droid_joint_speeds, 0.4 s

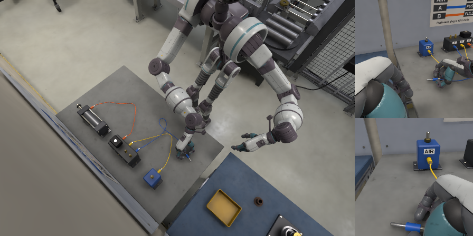R joints 69 -6 -87 84 8 -69 112, 584 437 849, 6 53 -84, 100 -10 1, 10, tips 25 37 132, 26 81 135, 9 54 93. L joints -21 37 64 122 90 -82 5, 332 575 1036, 8 -50 -87, -99 -15 0, 50, tips 21 -10 153, 22 -106 154, 8 -55 93. Torso joints 515. Base. Camera 882 644 2110, -29 -33 -90, -81 59 5

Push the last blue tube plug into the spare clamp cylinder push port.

[0.00, 0.00, 0.00, 0.00, 0.00, 0.00, 0.00, 0.96, -0.001, 0.009, 0.002, 0.002, -0.014, -0.001, 0.000, 0.000, 0.000, 0.00, 0.00, 0.00, 0.00, 0.00, 0.00, 0.00, 0.58, 0.000, 0.000, 0.000, 0.000, 0.000, 0.000, 0.000, 0.000, 0.000, 0.000, 0.000, 0.000, 0.000]
